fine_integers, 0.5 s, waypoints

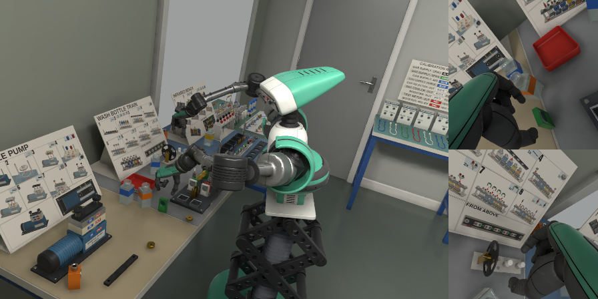R 528 -277 168, -3 -4 -100, 80 -60 0, 27, tips 14 18 125, 15 76 125, 6 43 74, -10 40 66, -22 39 60. L 463 139 104, 1 1 -100, -99 16 0, 28, tips 15 -17 124, 15 -76 125, 6 -44 74, -10 -40 66, -21 -39 59. Base. Camera 192 1348 882, 6 -91 -42, -98 -14 17
52849,-27672,16792,27875,13952,-663,2704,1439,1757,12462,1481,7590,12524,649,4332,7448,-1017,4008,6591,-2167,3877,5955,46328,13922,10388,-20348,23831,23,2768,1466,-1734,12417,1497,-7630,12529,621,-4375,7391,-987,-4026,6602,-2105,-3876,5940,0,0,0

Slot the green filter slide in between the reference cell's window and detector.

58684,-43311,16397,24526,17657,-2274,2719,1451,1720,12462,1480,7604,12521,648,4335,7460,-1024,4023,6543,-2097,3883,5902,46275,13877,9330,-20392,23803,25,2790,1477,-1700,12418,1494,-7644,12528,619,-4377,7402,-991,-4029,6621,-2112,-3910,5871,-4,5,4
